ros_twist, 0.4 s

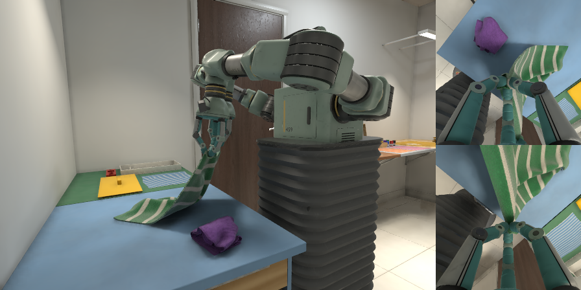R 370 -122 1024, 14 0 -99, 24 -97 4, 3, tips 0 -8 147, 8 6 148, -10 5 149. L 483 32 1019, 14 -2 -99, 96 -23 14, 5, tips 0 8 147, 10 -6 147, -10 -7 146. Base. Camera 734 607 1104, -44 -89 -11, -90 44 -2

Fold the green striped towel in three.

right_twist: {linear: {x: 0.015, y: -0.016, z: 0.184}, angular: {x: -0.14, y: -0.24, z: 0.56}}
right_gripper: {position: 0.030}
right_thumb: {thumb_x: 0.000, thumb_y: 0.000, thumb_z: 0.000}
right_index: {index_x: 0.000, index_y: 0.000, index_z: 0.000}
right_middle: {middle_x: 0.000, middle_y: 0.000, middle_z: 0.000}
left_twist: {linear: {x: -0.080, y: 0.045, z: 0.175}, angular: {x: -0.13, y: -0.22, z: 0.57}}
left_gripper: {position: 0.021}
left_thumb: {thumb_x: 0.000, thumb_y: 0.000, thumb_z: 0.000}
left_index: {index_x: 0.000, index_y: 0.000, index_z: 0.000}
left_middle: {middle_x: 0.000, middle_y: 0.000, middle_z: 0.000}
cmd_vel: {linear: {x: 0.000, y: 0.000}, angular: {z: 0.000}}
